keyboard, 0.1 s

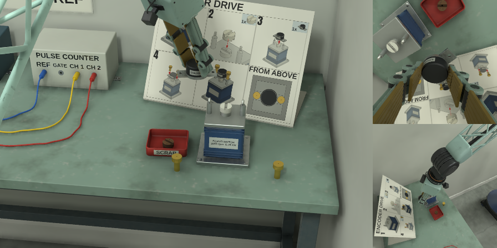R 22 699 1306, 28 92 27, -68 -1 74, 51. Base. Camera 909, 0 56 83, 100 0 0

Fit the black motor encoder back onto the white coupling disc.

> d15 f1 s17 e2 x10
